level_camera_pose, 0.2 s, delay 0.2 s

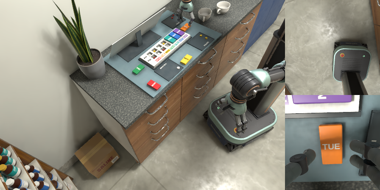R 175 851 1138, 0 100 0, -72 0 69, 46, tips 0 -32 146, 12 31 146, -12 32 146. L 265 794 402, 0 100 0, -42 0 91, 126, tips 0 75 145, 12 -74 147, -12 -74 147. Base. Camera 918, -11 82 56, 99 13 0
R544713534500600500428500569046t500500500i500500500m500500500 L566698350500600500458500591126t500500500i500500500m500500500 B500500500

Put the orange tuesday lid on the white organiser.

R544714535500600500428500569048t500499500 L566698351
